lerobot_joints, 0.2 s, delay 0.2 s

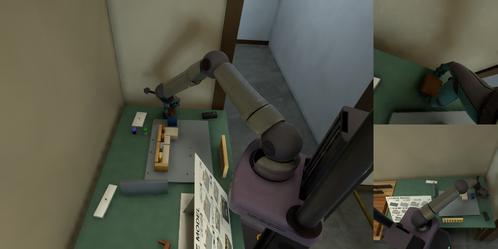R joints 31 76 17 59 105 -47 -73, 638 -336 30, 0 0 -100, 14 -99 0, 65, tips 15 8 125, 23 89 126, 6 88 125, -10 40 65, -22 39 59. Torso joints 795. Base. Camera 112 560 889, 31 -67 -68, -89 -45 4
{"j1.pos": 31.2, "j2.pos": 76.0, "j3.pos": 17.4, "j4.pos": 59.4, "j5.pos": 105.5, "j6.pos": -46.8, "j7.pos": -72.7, "grip.pos": 68, "thumb_x.pos": 15.0, "thumb_y.pos": 8.2, "thumb_z.pos": 124.6, "index_x.pos": 23.4, "index_y.pos": 88.7, "index_z.pos": 125.5, "middle_x.pos": 6.4, "middle_y.pos": 88.3, "middle_z.pos": 125.2, "ring_x.pos": -9.9, "ring_y.pos": 40.1, "ring_z.pos": 65.4, "little_x.pos": -21.6, "little_y.pos": 39.1, "little_z.pos": 58.9, "t1.pos": 794.6, "forward.pos": 0.0, "left.pos": 0.0, "turn_left.pos": 0.0}

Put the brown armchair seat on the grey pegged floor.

{"j1.pos": 31.1, "j2.pos": 76.7, "j3.pos": 17.3, "j4.pos": 58.9, "j5.pos": 105.4, "j6.pos": -46.7, "j7.pos": -72.5, "grip.pos": 63, "thumb_x.pos": 14.8, "thumb_y.pos": 11.1, "thumb_z.pos": 124.7, "index_x.pos": 23.6, "index_y.pos": 82.8, "index_z.pos": 125.5, "middle_x.pos": 6.5, "middle_y.pos": 81.8, "middle_z.pos": 125.2, "ring_x.pos": -10.0, "ring_y.pos": 40.4, "ring_z.pos": 66.1, "little_x.pos": -21.5, "little_y.pos": 39.1, "little_z.pos": 59.9, "t1.pos": 794.6, "forward.pos": 0.1, "left.pos": -0.2, "turn_left.pos": 0.0}
